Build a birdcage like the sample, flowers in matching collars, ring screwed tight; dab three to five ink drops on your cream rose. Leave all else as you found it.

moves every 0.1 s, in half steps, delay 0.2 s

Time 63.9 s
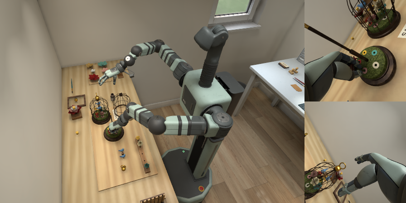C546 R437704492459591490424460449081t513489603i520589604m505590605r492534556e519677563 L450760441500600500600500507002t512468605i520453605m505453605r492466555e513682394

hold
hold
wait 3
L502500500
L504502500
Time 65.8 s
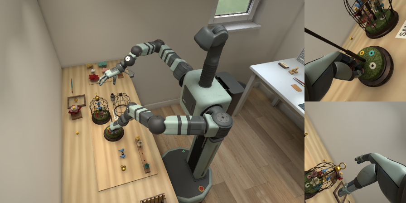C546 R437704492459591490424460449081t513489603i520589604m505590605r492534556e519677563 L450762442500600500600500507002t513468605i520453605m505453605r492466555e513684395

Lr500499500
Lt500501500i500499500m501499500
Lt500505501i500495500m501495500
Lt500508501i500491500m501490500
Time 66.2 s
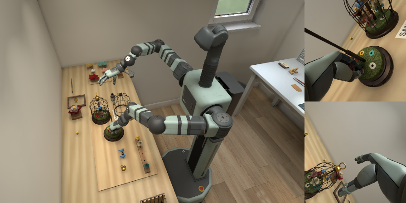C546 R437704492459591490424460449081t513489603i520589604m505590605r492534556e519677563 L450762442500600500600500507002t513468604i520454605m505453605r492466555e513684395

Lt500509500i500490500m500486499r500501500
Li500494500m500486500
Lm500489500
Lt500501500
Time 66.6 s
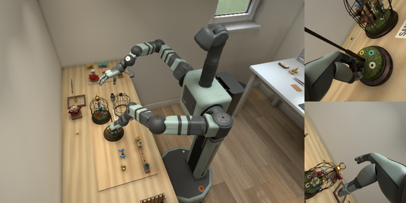C546 R437704492459591490424460449081t513489603i520589604m505590605r492534556e519677563 L450762442500600500600500507016t512475605i520446605m506447604r492466555e513684395

Lt500503500i500497500m500492500
Lt500505500i500495500m500490501
L500494498
L500490500
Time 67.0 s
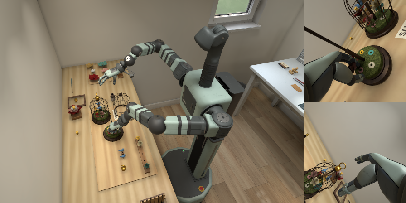C546 R437704492459591490424460449081t513489603i520589604m505590605r492534556e519677562 L450762442500600500600500507025t512479604i520442605m505439604r492466555e513684395

L502488500m500498501
L504490500m501500501
L502486498m501502501
L502480498m501503500
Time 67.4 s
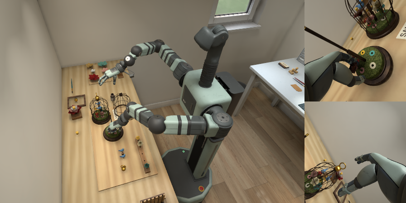C546 R437704492459591490424460449081t513489603i520589604m505590605r492534556e519677563 L450761442500600500600500507035t512483604i520439605m505432605r492466555e513683395

L504468499m500504500
L505454495m500504500
L509448473500500502500m500503500
L521452444498500504500m500502500e507470442
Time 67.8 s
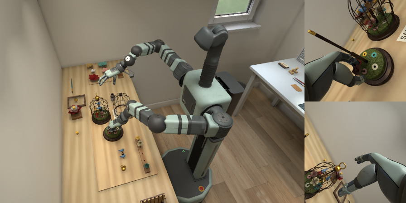C546 R437704492459591490424460449081t513489603i520589604m505590605r492534556e519677563 L450757442500600500600500507034t512483604i520438605m506435605r492466555e513680395

L527456425498500504500e516474419
L531458413499500506500
L531458409499502506500
L533460409497502508500
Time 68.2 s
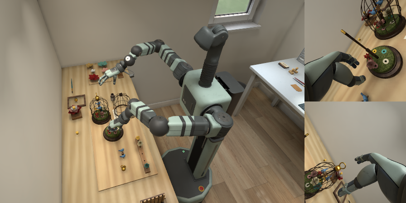C546 R437704492459591490424460449081t513489603i520589604m505590605r492534556e519677563 L453746432498600499600502507032t512483604i520438605m506438605r492467555e515673383

L533460411495500507500
L533460413495500507500
L533460411497500510500e554486420
L533460411497500512500e562492419
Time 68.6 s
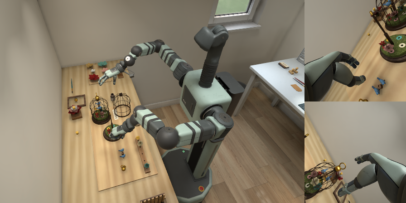C546 R437704492459591490424460449081t513489603i520589604m505590605r492534556e520677563 L460738412492600497599508506032t512483604i520438605m506438605r492467555e523666364

L531458409494502513500e568492426
L533460411494502513500e573494430
L533460413494500513500e581502431
L533460413494500513500
